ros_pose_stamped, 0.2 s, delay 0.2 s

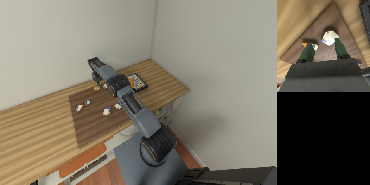R 685 90 61, 0 0 -100, -49 -87 0, 61. Base. Camera 7 127 646, 56 -33 -76, -51 -86 0
pose: {position: {x: 0.6849, y: 0.0900, z: 0.0612}, orientation: {x: 0.967, y: -0.253, z: 0.001, w: 0.002}}
gripper: {position: 0.0611}
base: {forward: 0.0000, left: 0.0000, turn_left: 0.000}

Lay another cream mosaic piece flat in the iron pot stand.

pose: {position: {x: 0.6873, y: 0.1439, z: 0.0530}, orientation: {x: 0.984, y: -0.179, z: 0.003, w: 0.000}}
base: {forward: 0.0001, left: 0.0000, turn_left: 0.000}
